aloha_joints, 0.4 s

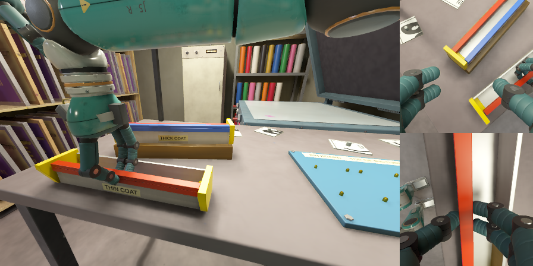R joints 98 4 -74 66 -100 89 -87, 431 155 51, 5 -3 -100, 98 -21 6, 8, tips 0 -14 144, 12 12 146, -12 12 146. L joints 62 70 -17 94 -87 89 -110, 542 294 255, 37 -42 -83, -80 -60 -5, 60, tips 0 39 145, 12 -38 147, -12 -38 146. Torso joints 473. Base. Head 0 20. Camera 201 0 216, 94 0 -34, 0 -100 0
[1.075, 1.219, -0.294, 1.645, -1.523, 1.551, -1.921, 0.48, 0.000, 0.039, 0.145, 0.012, -0.038, 0.147, -0.012, -0.038, 0.146, 1.710, 0.075, -1.283, 1.144, -1.741, 1.557, -1.524, 0.07, 0.000, -0.014, 0.144, 0.012, 0.012, 0.146, -0.012, 0.012, 0.146, 0.473, 0.000, 0.000, 0.000, -0.002, 0.349]

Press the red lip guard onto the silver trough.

[1.076, 1.218, -0.295, 1.642, -1.523, 1.551, -1.922, 0.48, 0.000, 0.040, 0.145, 0.012, -0.038, 0.147, -0.012, -0.038, 0.147, 1.696, 0.066, -1.296, 1.133, -1.751, 1.541, -1.529, 0.00, 0.000, 0.013, 0.129, 0.012, -0.011, 0.134, -0.012, -0.012, 0.133, 0.473, 0.000, 0.000, 0.000, -0.003, 0.349]
